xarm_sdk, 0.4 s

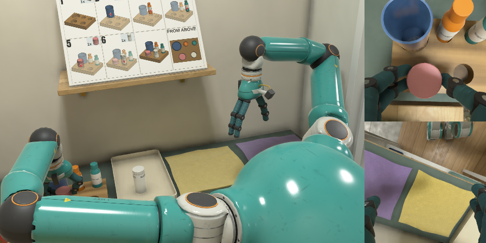R 323 -184 223, 0 0 -100, 0 100 0, 126, tips 0 -75 146, 12 74 147, -12 74 147. L 604 330 81, 33 -17 -93, -43 -90 1, 38, tips 0 28 145, 12 -27 146, -12 -28 147. Base. Camera -331 599 703, 71 -56 -42, -64 -77 -6
right.set_servo_cartesian([323.0, -184.1, 223.4, -180.0, 0.0, -180.0])
right.set_gripper_position(850)
right.move_thumb(0.0, -74.9, 145.6)
right.move_index(11.5, 73.6, 146.7)
right.move_middle(-11.5, 73.6, 146.7)
left.set_servo_cartesian([604.4, 329.7, 80.6, 179.2, -21.8, -25.1])
left.set_gripper_position(259)
left.move_thumb(0.0, 28.0, 145.1)
left.move_index(11.5, -27.0, 146.5)
left.move_middle(-11.5, -28.0, 146.8)
base.move(0.0, 0.0, 0.0)

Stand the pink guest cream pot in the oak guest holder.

left.set_servo_cartesian([604.1, 329.9, 70.5, 179.2, -21.8, -25.1])
left.set_gripper_position(158)
left.move_thumb(0.0, 17.8, 142.3)
left.move_index(11.5, -19.8, 144.6)
left.move_middle(-11.5, -19.6, 144.8)
